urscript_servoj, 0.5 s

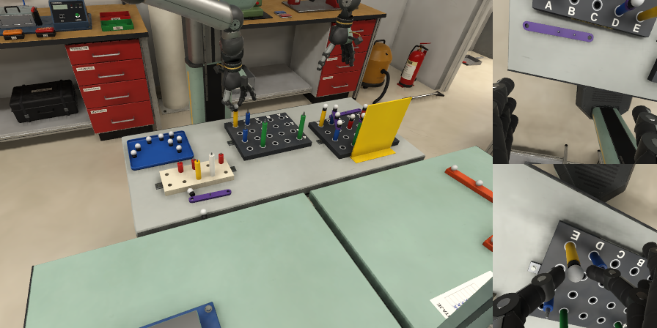R joints 90 37 -113 120 -65 -9 60, 400 -126 964, -3 10 -99, -35 93 11, 23, tips 0 -20 143, 23 80 144, 0 20 145, -23 80 144. L joints 118 61 -130 126 -70 2 -120, 414 318 1052, 0 0 -100, 0 -100 0, 126, tips 0 76 145, 23 -74 147, 0 -74 147, -23 -74 147. Torso joints 871. Base. Camera 1276 -611 1540, -64 40 -65, 50 87 4
servoj([1.5665, 0.6388, -1.9641, 2.0934, -1.1260, -0.1509, 1.0458]) # right
rq_move(209) # right
set_thumb([0.000, -0.020, 0.143]) # right
set_index([0.023, 0.080, 0.144]) # right
set_middle([0.000, 0.020, 0.145]) # right
set_ring([-0.023, 0.080, 0.144]) # right
servoj([2.0627, 1.0671, -2.2677, 2.1913, -1.2270, 0.0412, -2.0923]) # left
rq_move(0) # left
set_thumb([0.000, 0.076, 0.145]) # left
set_index([0.023, -0.074, 0.147]) # left
set_middle([0.000, -0.074, 0.147]) # left
set_ring([-0.023, -0.074, 0.147]) # left
set_torso([0.871])
set_base([0.000, 0.000, 0.0000])

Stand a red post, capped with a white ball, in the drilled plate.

servoj([1.6113, 0.6956, -1.9418, 2.1430, -1.1616, -0.1128, 1.0538]) # right
rq_move(177) # right
set_thumb([0.000, -0.029, 0.144]) # right
set_index([0.023, 0.102, 0.130]) # right
set_middle([0.000, 0.027, 0.146]) # right
set_ring([-0.023, 0.102, 0.130]) # right
servoj([2.0630, 1.0664, -2.2673, 2.1930, -1.2273, 0.0408, -2.0900]) # left
set_base([0.000, 0.000, 0.0004])
